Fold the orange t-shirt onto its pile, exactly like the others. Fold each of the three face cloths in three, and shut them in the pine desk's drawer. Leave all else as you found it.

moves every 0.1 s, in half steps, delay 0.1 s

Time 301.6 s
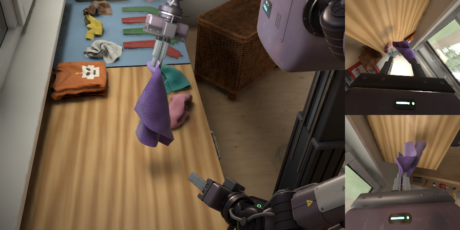C541 R494647471475585454593534513003e521586577 L524678397456538581425435489050e601585337

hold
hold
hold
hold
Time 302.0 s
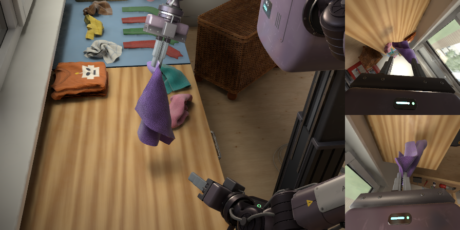C541 R494647471475585454593534513003e521586577 L524678397456538581425435489050e601585337

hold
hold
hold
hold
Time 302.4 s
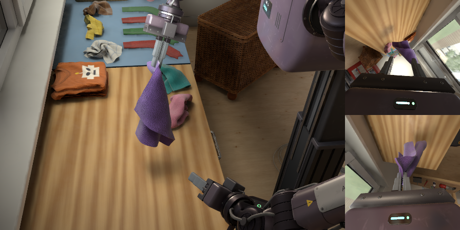C541 R494647471475585454593534513003e521586577 L524678397456538581425435489050e601585337

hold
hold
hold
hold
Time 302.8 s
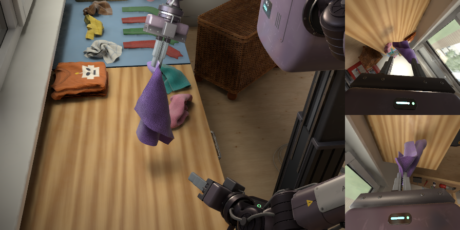C541 R494647471475585454593534513003e521586577 L524678397456538581425435489050e601585337

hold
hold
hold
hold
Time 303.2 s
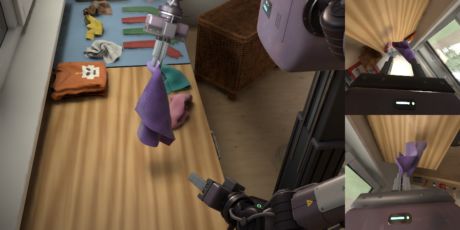C541 R494647471475585454593534513003e521586577 L524678397456538581425435489050e601585337

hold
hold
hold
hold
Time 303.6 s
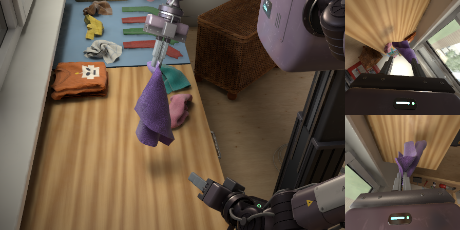C541 R494647471475585454593534513003e521586577 L524678397456538581425435489050e601585337

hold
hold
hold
R503500503504488504500 L501498510502500496500
R503502503510476507500 L499500517502500493500
